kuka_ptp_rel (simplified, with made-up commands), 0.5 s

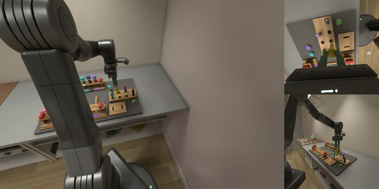R joints 39 31 81 0 68 -91, 400 -365 180, 0 0 -100, -78 62 0, 27. Torso joints 430. Base. Camera -114 -62 653, 48 -51 -71, -73 -68 0

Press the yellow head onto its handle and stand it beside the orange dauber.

PTP_REL {A1 -11.69, A2 -7.31, A3 2.20, A4 0.05, A5 5.13, A6 11.67}
GRIP(18.2)
